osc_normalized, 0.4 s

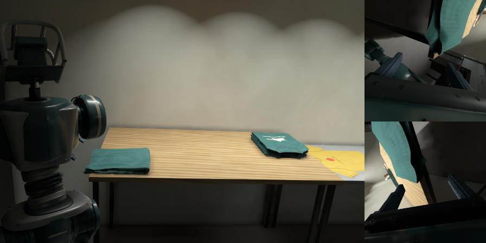R 467 -304 36, -50 -65 -57, 38 43 -82, 100. L 269 -181 31, -50 -66 -57, -37 -43 82, 100. Base. Camera -1127 273 695, 74 -62 -28, -63 -78 7

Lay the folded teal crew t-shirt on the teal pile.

[-0.097, -0.170, -0.059, -0.133, 0.135, 0.128, -0.81, -0.091, -0.173, -0.055, -0.130, 0.142, 0.126, -0.82, 0.000, 0.000, 0.000]
